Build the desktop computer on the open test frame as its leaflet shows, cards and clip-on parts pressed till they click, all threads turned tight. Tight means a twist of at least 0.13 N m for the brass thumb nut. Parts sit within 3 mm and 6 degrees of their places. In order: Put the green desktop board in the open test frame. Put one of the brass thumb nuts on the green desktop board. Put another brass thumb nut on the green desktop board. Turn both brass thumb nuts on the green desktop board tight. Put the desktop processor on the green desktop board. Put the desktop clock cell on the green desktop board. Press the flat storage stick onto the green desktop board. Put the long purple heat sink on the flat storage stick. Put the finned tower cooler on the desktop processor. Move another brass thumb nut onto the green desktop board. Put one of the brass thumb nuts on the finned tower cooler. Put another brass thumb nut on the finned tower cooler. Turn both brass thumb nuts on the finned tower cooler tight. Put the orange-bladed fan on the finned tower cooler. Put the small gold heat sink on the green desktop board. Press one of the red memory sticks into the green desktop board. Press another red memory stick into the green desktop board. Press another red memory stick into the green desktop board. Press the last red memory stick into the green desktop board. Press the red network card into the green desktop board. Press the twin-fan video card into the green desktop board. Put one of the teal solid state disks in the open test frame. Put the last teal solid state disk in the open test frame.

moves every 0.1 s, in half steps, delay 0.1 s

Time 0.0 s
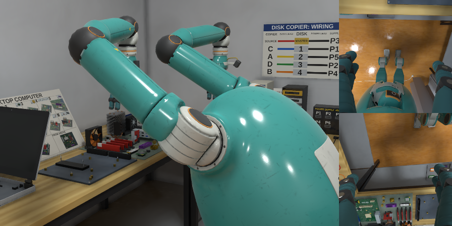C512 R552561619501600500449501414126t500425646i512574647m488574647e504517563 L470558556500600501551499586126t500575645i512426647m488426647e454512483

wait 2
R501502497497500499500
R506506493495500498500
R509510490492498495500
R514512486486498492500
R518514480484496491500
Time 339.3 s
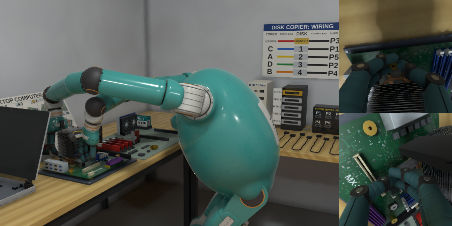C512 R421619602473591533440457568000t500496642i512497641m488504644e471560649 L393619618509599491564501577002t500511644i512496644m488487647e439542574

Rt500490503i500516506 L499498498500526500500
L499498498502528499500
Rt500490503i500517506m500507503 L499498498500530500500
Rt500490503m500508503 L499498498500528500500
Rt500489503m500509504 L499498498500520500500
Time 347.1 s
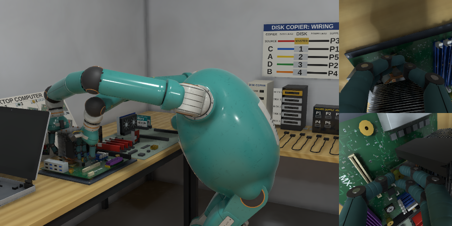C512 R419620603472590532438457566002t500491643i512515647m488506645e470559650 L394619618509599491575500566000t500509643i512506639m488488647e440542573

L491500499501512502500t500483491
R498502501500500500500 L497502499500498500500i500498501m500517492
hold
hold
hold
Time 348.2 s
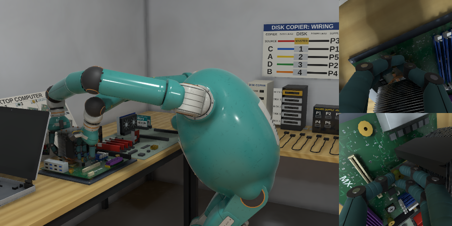C512 R420620603472590532439457567002t500491643i512515647m488506645e470559650 L394619618507599489583500555000t500510644i512506639m488488647e440542573

hold
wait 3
L493500498t500488494i500496503m500514494
L490496497t500490495i500494503m500512494
L490490497t500491496i500493504m500511495
L491484499t500491496
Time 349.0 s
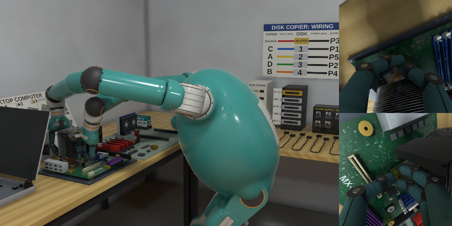C512 R420620603472590532439457566002t500491643i512515647m488506645e470559650 L394619618508599489583500556000t500509644i512506639m488488647e440542572

L489480500t500492496i500493504m500510496
L490480502t500492497
L498492505t500504503i500489506m500497502
hold
L500500500t500504502
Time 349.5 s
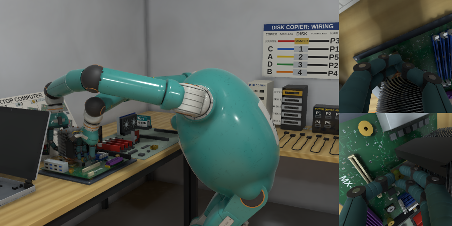C512 R420620603472590532439457566002t500491643i512515647m488506645e469559650 L392615618507599489583500556000t500507644i512500642m488495645e440540573

Li500496501m500498501
hold
R500500500500500500500
hold
hold
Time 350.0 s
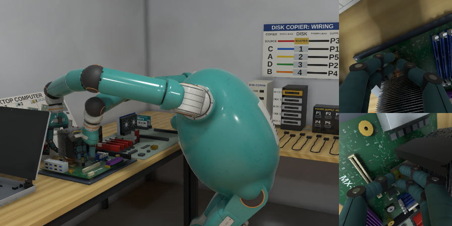C512 R420620603472590532438457566002t500491643i512515647m488506645e469559650 L393615618507599489583500556002t500511646i512491646m488491647e440540573

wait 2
Rt500520489i500477489m500486492 Lt500505500i500494500m500494500
Rt500511494i500484493m500494496 Lt500509500i500491500m500491500
Rt500498500i500496497m500505500
Rt500490503i500503499m500512502
Rt500490503m500514503
Rt500490503m500514503
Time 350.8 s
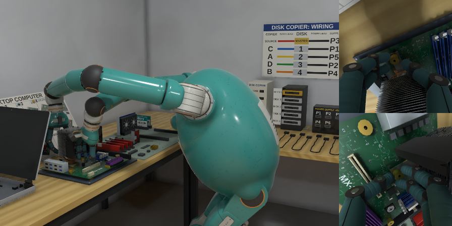C512 R420620603472591532438457566012t500485644i512519647m488509645e469559651 L393615618507599489583500556019t500519646i512482646m488483647e440540573

Rt500497501m500511502
Rm500502500
Rt500501499i500499499m500498499
Re500502500 L501500502e504482511
Rm500498500 Le508470521
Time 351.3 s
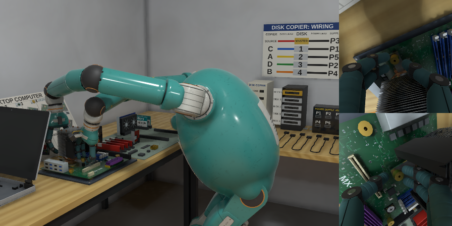C512 R419620603472590532439457566022t500480646i512519647m488520647e469559650 L393615618507599489583500556020t500519646i512482647m488482647e440540573

Le509466524
Le510468526
Ri500498500 L500498500e510468526
Le511472530
L501500502e512472532
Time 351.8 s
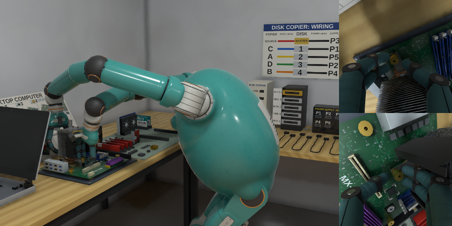C512 R420620603472590532439457566021t500481645i512519646m488518647e469560650 L393615618507599489583500556020t500519646i512482647m488482647e442532579

Le511478534
Le513478534
Le511482534
R501494497i500498500 L502496506500492500500
R506480493 L504492518499472503500
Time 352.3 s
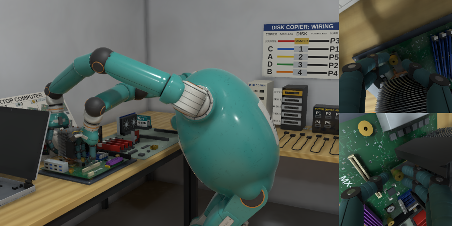C512 R419620603472590532439457566021t500481645i512519647m488518647e470559650 L393615618507599489582501557020t500519646i512482647m488482647e446525589

R509458490 L507486529498452505500e505496509
R509432490 L510482539497438508500e500500506
R509416501500502500500i500501500 L512484544497430508500e506496517
R508436510498504501500i500501500 L511486547497428510500
R504472511 L508490540498440507500
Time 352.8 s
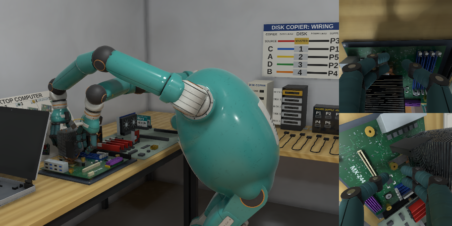C512 R422606601472590532439457567020t500481645i512517647m488518647e470552650 L395612626506599491549505587020t500519646i512482647m488482647e447525592

L506494521499468503500
L502498506500490500500
R499502498
hold
R509504501498500501500t500501500i500499500m500499500
